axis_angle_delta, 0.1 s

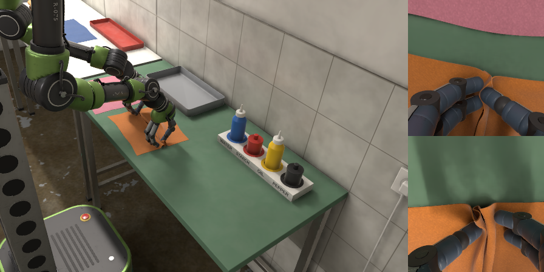R 379 -163 17, -1 0 -100, -100 4 1, 18, tips 0 -2 145, 12 28 146, -12 38 147. L 385 53 17, -1 0 -100, 100 1 -1, 0, tips 0 13 144, 12 -1 145, -12 1 146. Base. Camera -207 -1078 845, 52 61 -59, 79 -60 8

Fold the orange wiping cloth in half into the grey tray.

right position: 0.0 0.0 -0.2; rotation: 0.15 -0.85 0.50 0.1; gripper: 0.0; thumb: 0.0 1.9 -1.2; index: 0.0 -1.9 -0.6; middle: 0.0 -1.9 -0.4
left position: 0.0 0.0 -0.1; thumb: 0.0 -2.0 -1.0; index: 0.0 1.5 -0.8; middle: 0.0 1.5 -0.9
base: 0.0 0.0 0.0
